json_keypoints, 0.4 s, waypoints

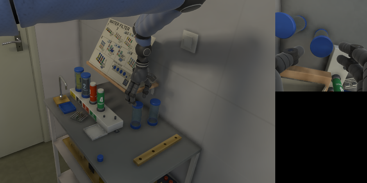R 831 -384 182, 0 0 -100, -94 34 0, 71, tips 0 -47 177, 15 46 178, -15 46 179. Base. Camera -124 -708 814, 81 28 -51, 37 -92 8
{"arm": {"points": [831.5, -384.1, 302.4, 874.1, -399.0, 182.3, 788.8, -368.5, 182.4], "thumb": [0.0, -47.2, 176.6], "index": [15.2, 45.8, 177.9], "middle": [-15.2, 46.1, 178.5]}, "base": [0.0, 0.0, 0.000]}

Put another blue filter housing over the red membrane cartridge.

{"arm": {"points": [832.6, -383.7, 271.2, 873.1, -397.8, 151.2, 792.3, -368.9, 151.2], "thumb": [0.0, -43.2, 176.6], "index": [15.2, 41.8, 177.9], "middle": [-15.2, 42.1, 178.5]}}
